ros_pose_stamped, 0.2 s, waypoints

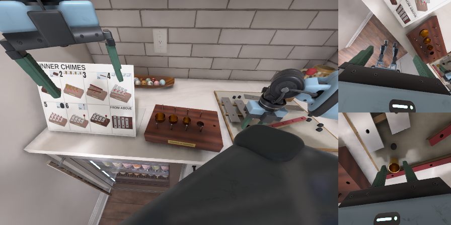R 245 -492 57, 0 0 -100, -65 -76 0, 44. L 432 -6 318, 0 0 -100, 0 -100 0, 110. Base. Camera 166 -41 440, 61 -36 -71, -51 -86 0
right_pose: {position: {x: 0.2452, y: -0.4918, z: 0.0566}, orientation: {x: -0.938, y: 0.346, z: 0.000, w: 0.001}}
right_gripper: {position: 0.0445}
left_pose: {position: {x: 0.4325, y: -0.0055, z: 0.3184}, orientation: {x: 1.000, y: 0.001, z: 0.000, w: 0.001}}
left_gripper: {position: 0.1100}
base: {forward: 0.0000, left: 0.0000, turn_left: 0.000}

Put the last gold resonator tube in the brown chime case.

right_pose: {position: {x: 0.2452, y: -0.4916, z: 0.0531}, orientation: {x: -0.938, y: 0.346, z: -0.001, w: 0.001}}
right_gripper: {position: 0.0255}
left_pose: {position: {x: 0.4324, y: -0.0055, z: 0.3184}, orientation: {x: 1.000, y: 0.001, z: 0.000, w: 0.001}}
